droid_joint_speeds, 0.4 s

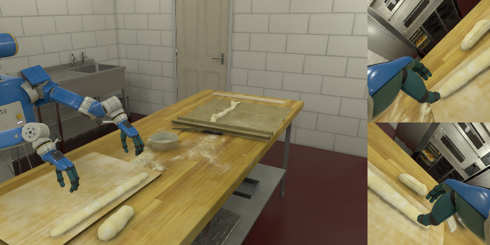R joints 65 40 -42 67 44 -69 35, 777 -206 144, 7 0 -100, 100 -3 7, 48, tips 15 15 124, 21 78 125, 4 78 125. L joints 66 25 -29 59 32 -72 27, 793 133 146, 6 0 -100, -100 3 -6, 48, tips 15 -15 124, 21 -78 126, 4 -78 125. Torso joints 649. Base. Camera 1650 -850 739, -48 81 -34, 86 51 -1

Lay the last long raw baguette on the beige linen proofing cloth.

[0.00, 0.00, 0.00, 0.00, 0.00, 0.00, 0.00, 0.50, 0.000, 0.000, 0.000, 0.000, 0.000, 0.000, 0.000, 0.000, 0.000, 0.00, 0.00, 0.00, 0.00, 0.00, 0.00, 0.00, 0.50, 0.000, 0.000, 0.000, 0.000, 0.000, 0.000, 0.000, 0.000, 0.000, 0.000, 0.000, -0.046, 0.000]
